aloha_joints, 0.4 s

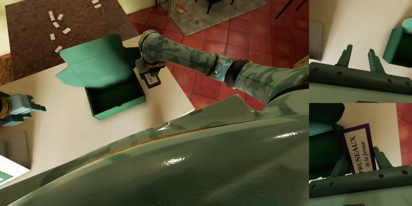R joints 40 28 -54 108 76 -119 95, 439 -134 118, 21 2 -98, 3 -100 -1, 62. L joints 15 45 -14 126 88 -128 83, 401 318 182, 27 2 -96, 6 -100 0, 41. Torso joints 395. Base. Camera 100 -22 627, 36 -14 -92, -38 -93 0
[0.258, 0.793, -0.237, 2.197, 1.535, -2.235, 1.453, 0.37, 0.694, 0.491, -0.946, 1.879, 1.327, -2.079, 1.661, 0.57, 0.395, 0.000, 0.000, 0.000]

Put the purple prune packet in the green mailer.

[0.258, 0.793, -0.237, 2.197, 1.535, -2.234, 1.453, 0.37, 0.763, 0.226, -1.054, 1.699, 1.270, -2.135, 1.776, 0.55, 0.395, 0.000, 0.000, 0.000]
